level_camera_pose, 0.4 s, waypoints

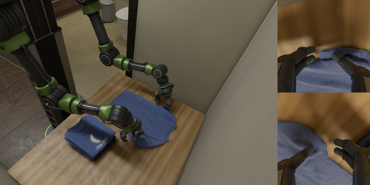R 38 861 469, 0 100 0, -97 0 -23, 43, tips 0 -30 145, 12 30 146, -12 30 147. L 227 872 725, 0 100 0, 67 0 -74, 37, tips 0 27 145, 12 -26 147, -12 -26 147. Base. Camera 903, 7 73 68, 100 -9 0
R509715367500600500403500477043t500500500i500500500m500500500 L557718431500600500567500426037t500500500i500500500m500500500 B500500500

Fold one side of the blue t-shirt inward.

R510720367500600499403500476043 L557720431500600500566500425037i500500499m500500499
